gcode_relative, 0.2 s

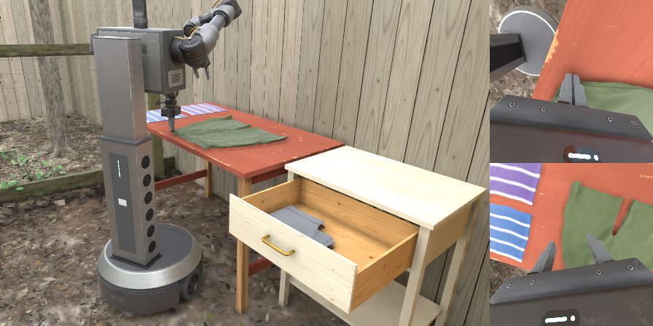R 498 -58 1102, 42 0 -91, 1 -100 0, 60. L 322 48 830, 1 1 -100, 98 -19 1, 2. Base. Camera -1405 -1146 1422, 86 37 -36, 40 -92 3

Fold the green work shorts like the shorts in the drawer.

T1 G91 G1 X0.5 Y0.1 Z-9.7
T2 G91 G1 X0.4 Y-0.3 Z-0.9 A0.0 B0.0 C0.0 S0.0
